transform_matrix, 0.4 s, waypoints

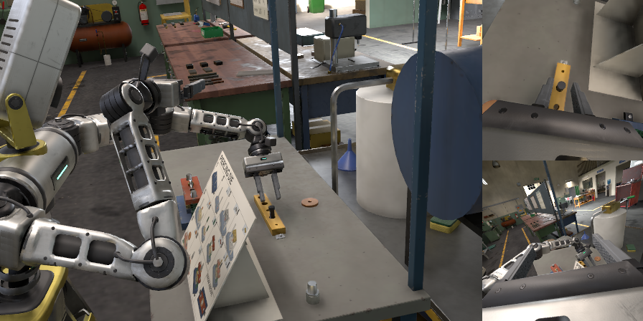R 362 86 476, 38 92 -7, 92 -38 -4, 110. L 565 302 82, 9 -67 -74, -99 -14 1, 34. Base. Camera 464 -978 703, 2 93 -37, 99 -6 -9
right matrix: 0.067 0.924 0.377 0.362 0.048 -0.380 0.924 0.086 0.997 -0.044 -0.070 0.476; gripper: 0.110
left matrix: 0.106 -0.990 0.091 0.565 -0.730 -0.140 -0.669 0.302 0.675 0.005 -0.738 0.082; gripper: 0.034
base: 0.000 0.000 0.000

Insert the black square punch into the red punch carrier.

right matrix: 0.067 0.924 0.376 0.362 0.048 -0.380 0.924 0.086 0.997 -0.044 -0.070 0.476
left matrix: 0.105 -0.990 0.094 0.566 -0.738 -0.141 -0.659 0.292 0.666 0.000 -0.746 0.066
